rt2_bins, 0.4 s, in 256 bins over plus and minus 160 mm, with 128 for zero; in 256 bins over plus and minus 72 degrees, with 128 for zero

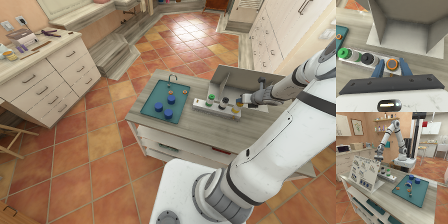R 573 -126 992, 56 15 -81, 25 -97 -1, 42. Camera -6 169 1551, 56 15 -81, 26 -96 0

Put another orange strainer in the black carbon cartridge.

0 132 156 149 128 129 138 151
